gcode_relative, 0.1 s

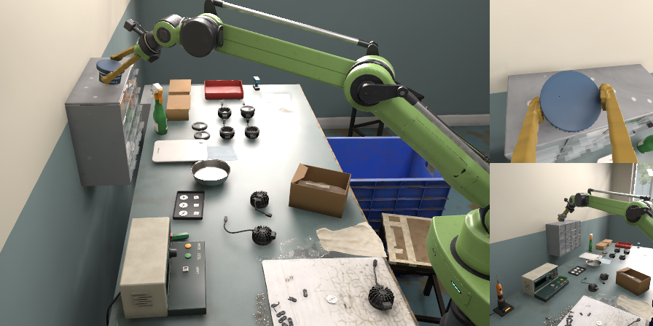R 1121 -478 455, 76 -34 -56, -17 -93 34, 84. Camera 847 888 967, -9 -84 -53, -100 9 2

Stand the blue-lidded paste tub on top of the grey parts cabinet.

G91 G1 X2.8 Y0.0 Z-3.9 A0.0 B0.0 C0.0 S70.0
